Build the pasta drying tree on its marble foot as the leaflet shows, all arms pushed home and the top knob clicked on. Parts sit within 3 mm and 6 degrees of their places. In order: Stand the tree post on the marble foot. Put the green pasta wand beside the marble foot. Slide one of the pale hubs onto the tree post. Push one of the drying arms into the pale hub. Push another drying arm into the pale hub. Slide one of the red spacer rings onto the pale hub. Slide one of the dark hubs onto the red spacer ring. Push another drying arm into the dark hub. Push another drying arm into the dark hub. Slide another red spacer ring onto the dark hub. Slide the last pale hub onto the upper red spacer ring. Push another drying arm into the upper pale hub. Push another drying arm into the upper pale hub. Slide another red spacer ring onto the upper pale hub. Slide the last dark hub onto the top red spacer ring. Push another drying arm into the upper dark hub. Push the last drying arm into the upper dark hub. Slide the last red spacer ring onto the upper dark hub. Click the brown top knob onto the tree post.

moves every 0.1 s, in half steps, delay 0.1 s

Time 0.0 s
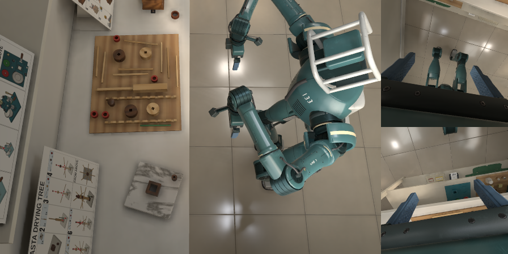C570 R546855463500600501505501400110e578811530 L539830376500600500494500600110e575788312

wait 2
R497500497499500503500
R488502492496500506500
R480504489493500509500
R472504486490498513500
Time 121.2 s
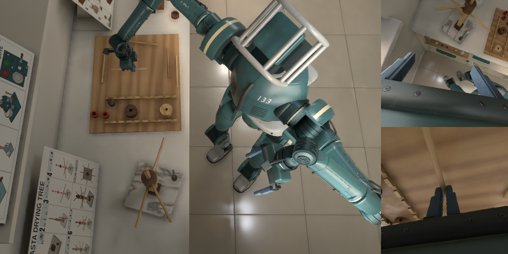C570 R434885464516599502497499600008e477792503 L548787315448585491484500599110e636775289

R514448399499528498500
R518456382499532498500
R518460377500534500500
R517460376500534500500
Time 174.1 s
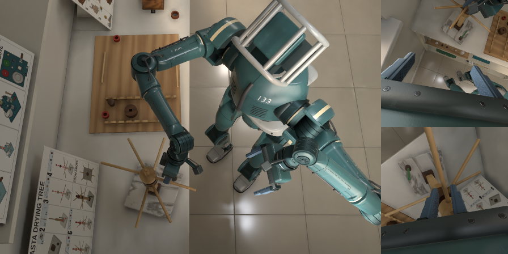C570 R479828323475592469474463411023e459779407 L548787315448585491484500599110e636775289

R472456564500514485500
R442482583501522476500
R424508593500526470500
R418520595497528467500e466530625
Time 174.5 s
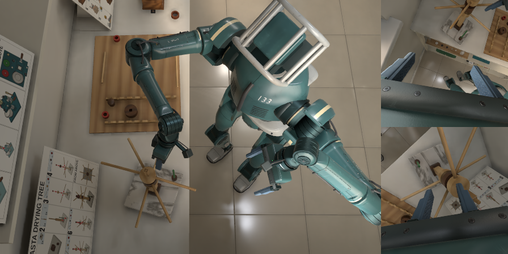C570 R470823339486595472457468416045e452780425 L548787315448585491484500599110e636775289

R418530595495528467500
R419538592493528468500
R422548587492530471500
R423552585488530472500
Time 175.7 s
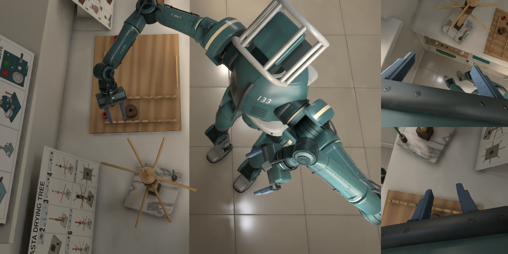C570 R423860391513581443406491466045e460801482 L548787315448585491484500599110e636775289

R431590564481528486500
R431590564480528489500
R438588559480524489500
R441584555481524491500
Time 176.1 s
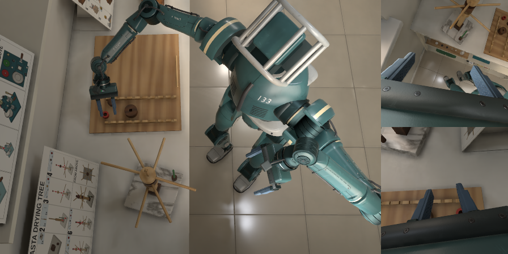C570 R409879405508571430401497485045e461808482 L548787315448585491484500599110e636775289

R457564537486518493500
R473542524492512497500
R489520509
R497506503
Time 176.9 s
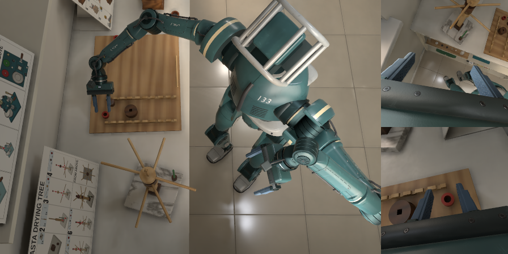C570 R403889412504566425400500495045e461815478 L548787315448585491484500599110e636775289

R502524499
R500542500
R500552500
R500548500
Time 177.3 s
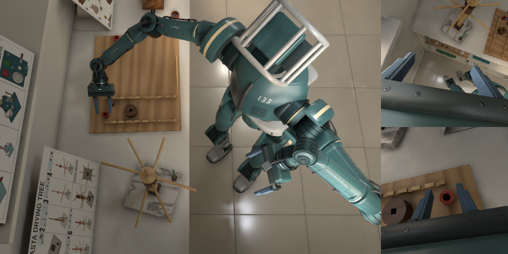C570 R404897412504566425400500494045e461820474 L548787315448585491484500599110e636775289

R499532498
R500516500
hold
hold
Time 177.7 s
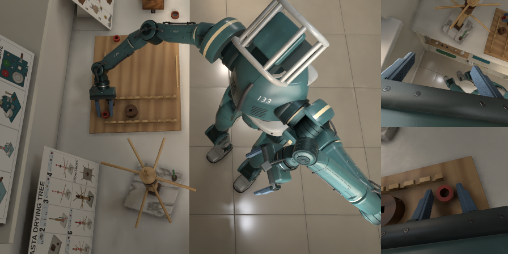C570 R404901412504566425400500494045e461823471 L548787315448585491484500599110e636775289

R500500500500500500460
R500500500499500498460
R500500500499500498460
R500500500500500500463
hold
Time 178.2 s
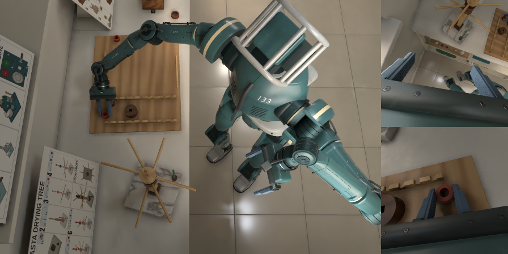C570 R404901412505565424400500494031e461823471 L548787315448585491484500599110e636775289

hold
hold
hold
R500480500
R500456500
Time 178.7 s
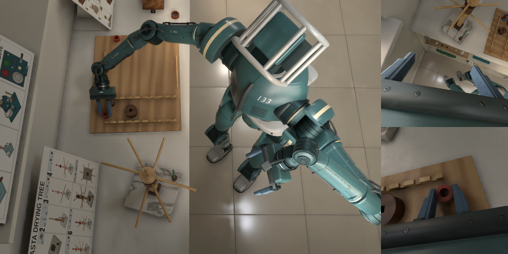C570 R404900412504565425400500494030e461822472 L548787315448585491484500599110e636775289

R501420497
R508392492500498500500
R521378474500494500500
R536380452499492498500
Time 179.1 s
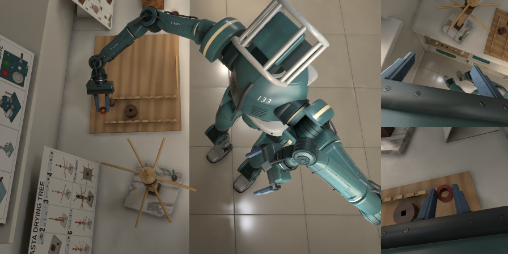C570 R405880409505566425400500493030e462810482 L548787315448585491484500599110e636775289

R546386435499490498500
R549390432498488501500
R550394429498488501500e494466500
R553398426499488498500
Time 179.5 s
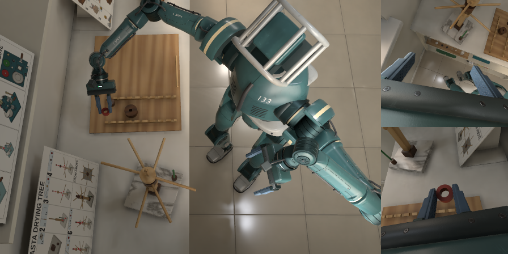C570 R415856395510565425401499486030e462802486 L548787315448585491484500599110e636775289

R556400422499488498500
R557404420500488500500
R557408418500486500500
R559412414500486500500
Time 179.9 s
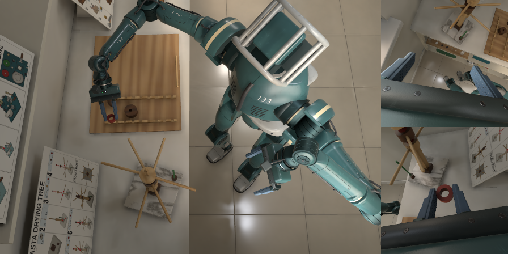C570 R426836378517565426403500478030e459798481 L548787315448585491484500599110e636775289

R562416411500486500500
R564422410500486500500
R566428405500486500500e472478423
R567434402500486500500e474472418
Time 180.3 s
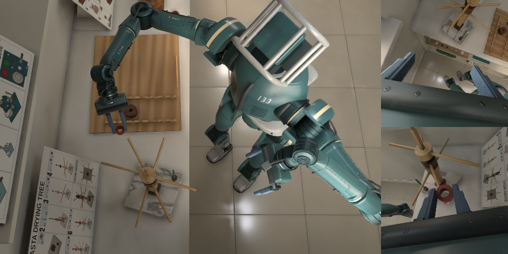C570 R439819358524565428405500468030e453795467 L548787315448585491484500599110e636775289

R570442397498486501500
R575452395498484501500
R572464394499484498500
R567476400500486500500
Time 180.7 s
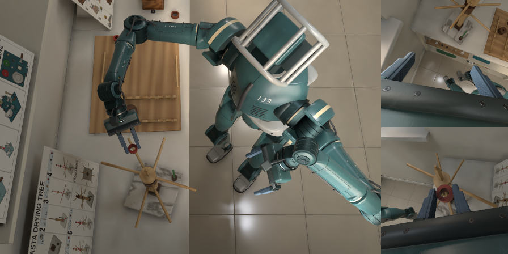C570 R454809336532565431410500457030e449790446 L548787315448585491484500599110e636775289

R553488424498490501500
R536496450498494501500
R514500477
R504500494
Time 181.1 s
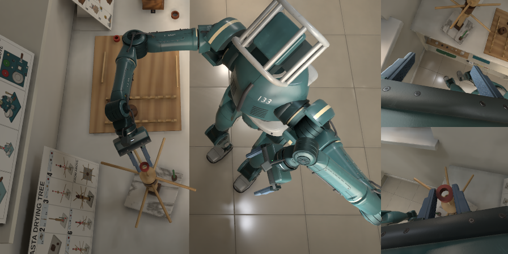C570 R462807324536565433412499453030e450789433 L548787315448585491484500599110e636775289

hold
hold
R498508501
R498516501501500497500
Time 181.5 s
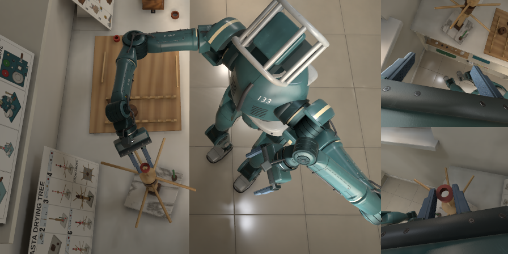C570 R462808324535565433412499453030e450789434 L548787315448585491484500599110e636775289

R497524503
R497526503
R498526501
R500526500
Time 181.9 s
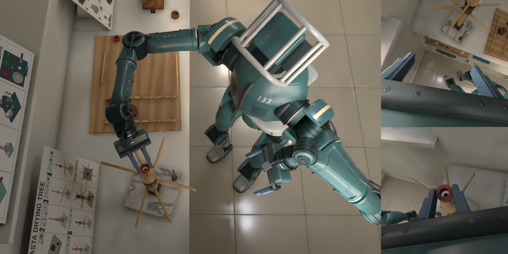C570 R461813324536565433412500453030e450792434 L548787315448585491484500599110e636775289

R502522499
R500518500
R500510500
hold
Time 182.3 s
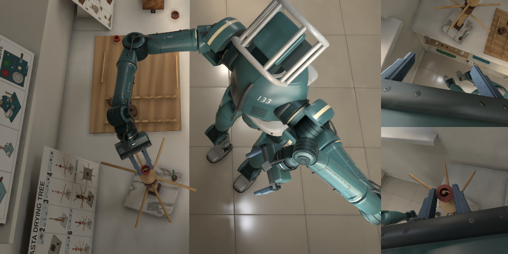C570 R461817324536565433412500453030e450794435 L548787315448585491484500599110e636775289

hold
hold
R500514500
R500530500
R500550500e500514504
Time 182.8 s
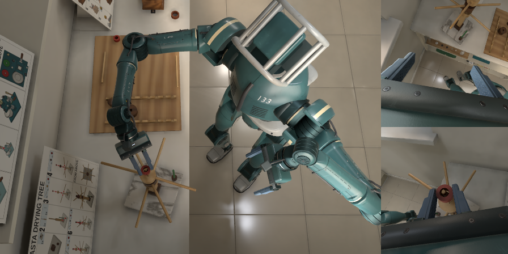C570 R462819324536565433412500453030e450795435 L548787315448585491484500599110e636775289

R500558500
R500548500
R500532500
R500516500
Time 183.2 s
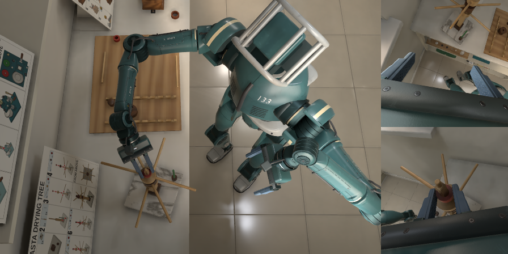C570 R462828324536565433412500453030e450798436 L548787315448585491484500599110e636775289

R500506500500500500515
hold
hold
hold
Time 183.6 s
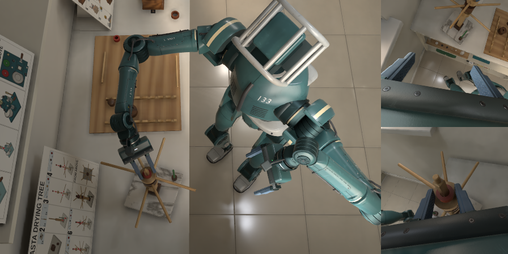C570 R462830324536565433412500453045e450799436 L548787315448585491484500599110e636775289

hold
hold
R492490512
R484474529
R472450551
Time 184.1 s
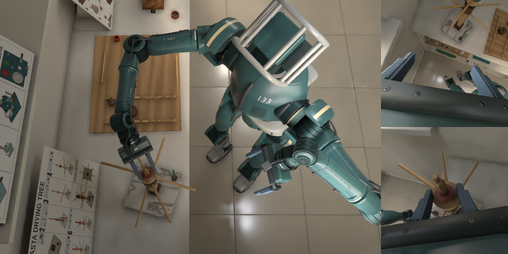C570 R461829326536565433412500453045e450798438 L548787315448585491484500599110e636775289

R463438572500500500526
R459456593500502500500
R462490605500504500500
R463524613500506500500
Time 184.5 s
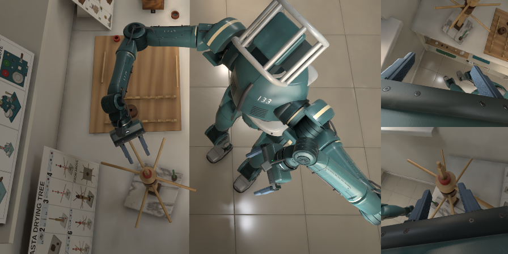C570 R453819342535565433411500454061e450796455 L548787315448585491484500599110e636775289

R464544615500506500500
R466556614500506500500
R468564611500508500500
R470572608500508500500
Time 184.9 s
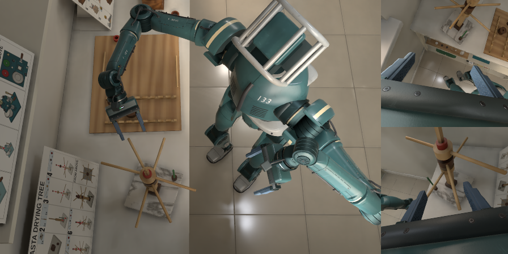C570 R446829367531565431409500458071e457799477 L548787315448585491484500599110e636775289

R470576604502506499500
R468584600502506499500
R469590596500506500500
R471596590500506500500
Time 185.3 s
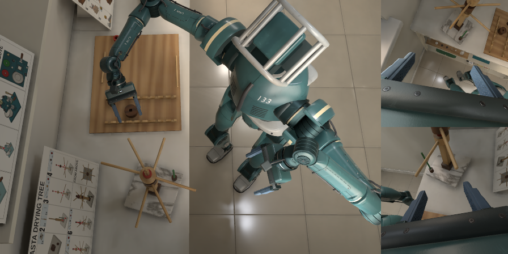C570 R440845389528565429407500463071e466798491 L548787315448585491484500599110e636775289

R476600582500506500500
R477608575501506502500
R478612568501506502500
R482614560
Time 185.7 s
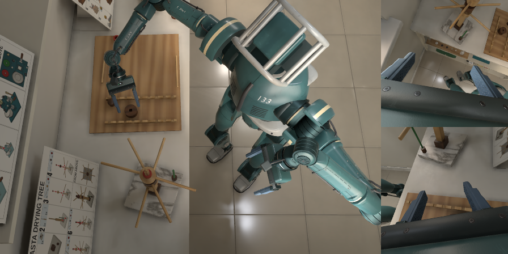C570 R435867406525565428406500467071e469800495 L548787315448585491484500599110e636775289

R485608547500504500500e487526479
R490586532
R494554518
R499528509
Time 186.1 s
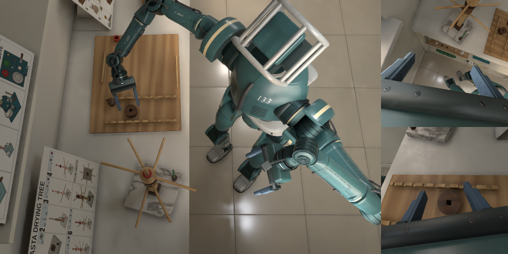C570 R433887415524565427405500469071e467805491 L548787315448585491484500599110e636775289

hold
hold
hold
hold
R500510500
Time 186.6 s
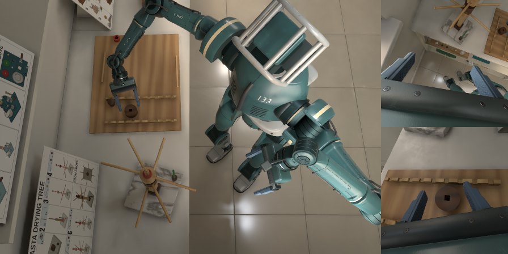C570 R433889416524565428405500469071e467805491 L548787315448585491484500599110e636775289

R500524500
R502542499
R500552500
R499546498501502502500
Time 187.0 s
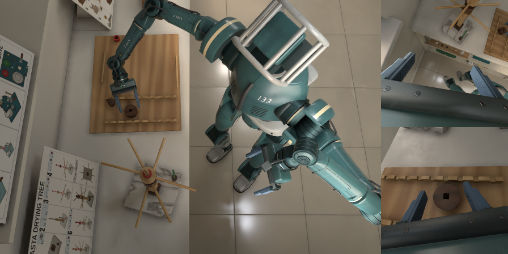C570 R433895416524565428405500469071e465810488 L548787315448585491484500599110e636775289

R500534500
R500516500
hold
hold
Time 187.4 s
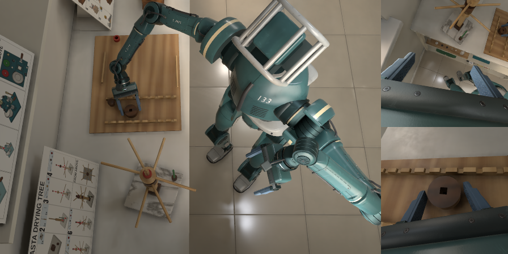C570 R433901416523565428405499469071e465812486 L548787315448585491484500599110e636775289

R500500500500500500460
R500500500500500500460
R500500500500500500460
R500500500500500500460
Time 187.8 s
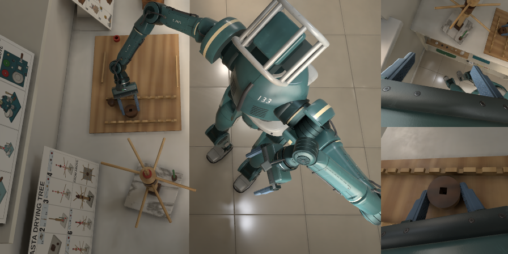C570 R433901416523565428405499469057e465812486 L548787315448585491484500599110e636775289

R500500500500500500490
R500500500500500500490
R500500500500500500490
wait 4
R500482500
R500460500
R502424499
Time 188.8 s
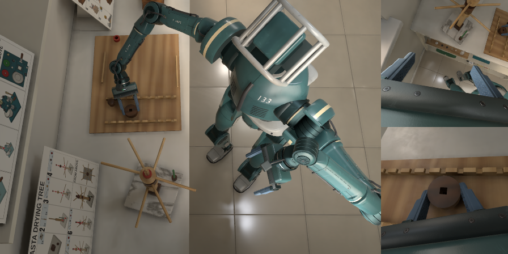C570 R433898416523565428405499469057e466810488 L548787315448585491484500599110e636775289

R506396493
R511380474
R517382452499502498500
R521388437499506498500
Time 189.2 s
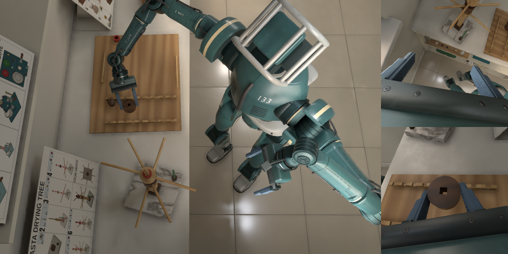C570 R434877412522566428405499470057e469799495 L548787315448585491484500599110e636775289

R523392432499508498500
R525394426499508498500
R527396424500508500500
R529400419500508500500
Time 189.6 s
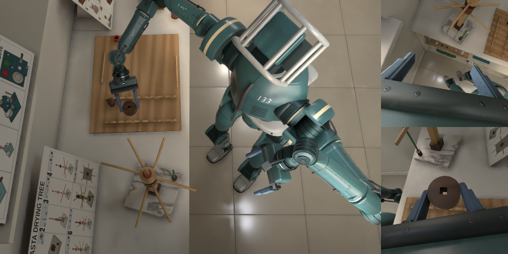C570 R439854397518565426403499476057e470796496 L548787315448585491484500599110e636775289

R528404417499508498500
R528406412499510498500
R529410410500510500500e460500447
R531414404500510500500e456494436
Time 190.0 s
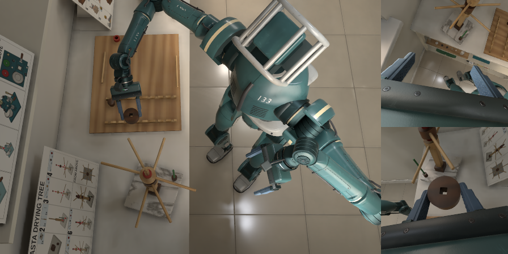C570 R444834379513565425402499482057e464797488 L548787315448585491484500599110e636775289

R533418402500510500500
R534426399499512498500
R534432395499512498500
R534440390500512500500
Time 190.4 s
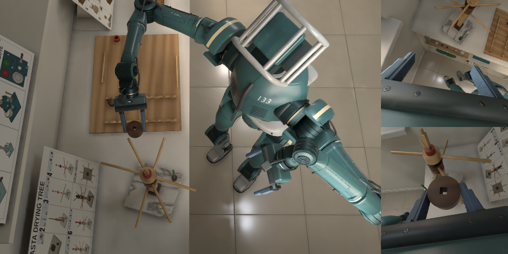C570 R451817357507565424401499490057e454794470 L548787315448585491484500599110e636775289

R536450385498512501500
R535464388498514501500
R534476395500512500500e492472393
R526488417500510500500
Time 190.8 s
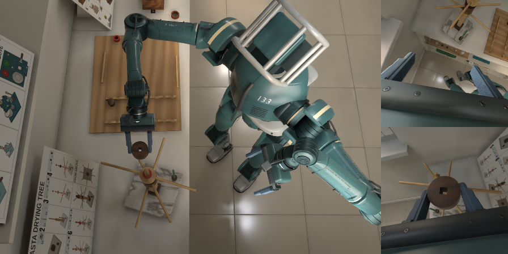C570 R458808333500565424400498499057e449789445 L548787315448585491484500599110e636775289

R517496447
R507500475497504499500
hold
R498502501500500500500
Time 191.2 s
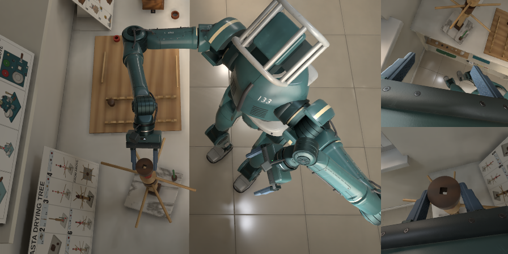C570 R461806323497565424400498502057e450788438 L548787315448585491484500599110e636775289

hold
hold
R501508502
R501516502
